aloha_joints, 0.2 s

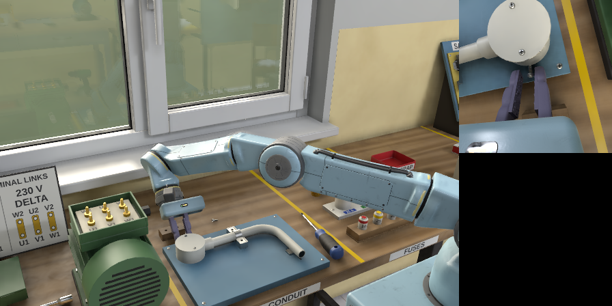R joints -36 78 8 31 -26 134 -6, 493 453 30, -73 5 -68, 7 100 0, 18. Torso joints 455. Base. Camera -311 760 651, 80 -43 -42, -47 -88 1
[-0.623, 1.369, 0.148, 0.537, -0.460, 2.340, -0.108, 0.25, 0.455, 0.000, 0.000, 0.000]

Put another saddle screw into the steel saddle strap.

[-0.624, 1.371, 0.147, 0.538, -0.458, 2.336, -0.105, 0.25, 0.455, 0.000, 0.000, 0.000]
